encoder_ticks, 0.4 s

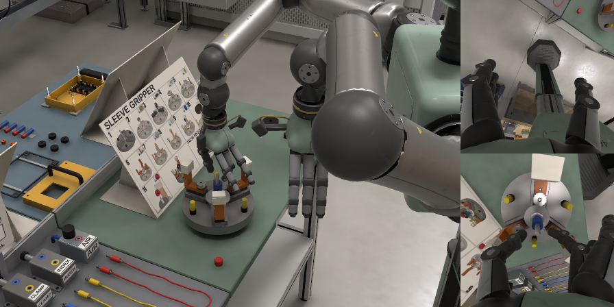R joints 100 45 -119 104 -68 3 9, 504 -264 150, -2 1 -100, -74 67 2, 34, tips 0 -27 145, 23 100 131, 0 25 147, -23 95 136. L joints 134 38 -87 140 -80 45 -73, 311 130 439, 0 0 -100, 0 -100 0, 126, tips 0 76 145, 23 -74 147, 0 -74 147, -23 -74 147. Torso joints 871. Base. Camera 386 990 1119, 5 -81 -59, -100 -6 -1
3189,2562,698,3228,1277,2086,2155,34,0,-27,145,23,100,131,0,25,147,-23,95,136,3571,2485,1057,3642,1133,2558,1214,126,0,76,145,23,-74,147,0,-74,147,-23,-74,147,871,0,0,2048

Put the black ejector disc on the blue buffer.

3264,2707,704,3277,1202,2109,2146,53,0,-38,145,23,102,129,0,35,147,-23,100,131,3570,2484,1057,3642,1134,2557,1215,126,0,76,145,23,-74,147,0,-74,147,-23,-74,147,872,0,0,2048
